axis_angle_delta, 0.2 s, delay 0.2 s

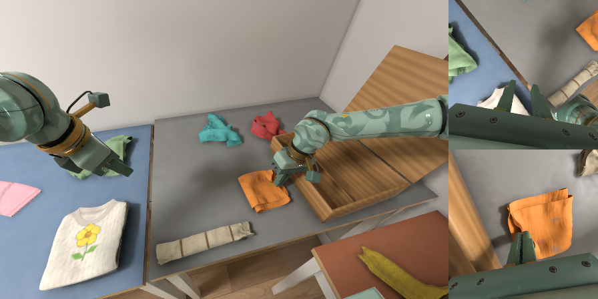R 439 -267 30, 0 22 -97, -6 97 22, 2. L 481 145 184, 22 -24 -94, -78 -62 -3, 29. Base. Head -14 46. Camera 173 -20 505, 68 -17 -72, -25 -97 0

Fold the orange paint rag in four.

right position: 0.0 -0.1 -0.1; gripper: 1.7
left position: 0.0 0.0 0.0
base: 0.0 0.0 0.0
head: 0.2 0.1
